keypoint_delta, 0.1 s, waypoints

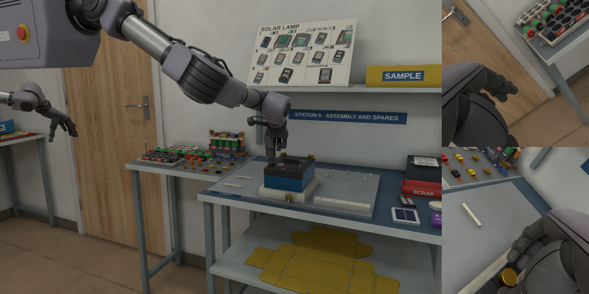R 163 316 1111, -1 100 0, 13 0 99, 32, tips 15 24 124, 23 70 125, 5 70 125, -11 40 66, -27 38 59. L -690 273 1410, 0 100 0, -48 0 -88, 96, tips 15 12 123, 26 -105 124, 5 -106 125, -16 -106 122, -40 -102 103. Base. Camera 451, -1 23 97, 100 3 0

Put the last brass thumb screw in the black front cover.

R504481488487500499513500501t500499500i500501500m500501500r500500499l500500500 L501500499t500500500 B500500500
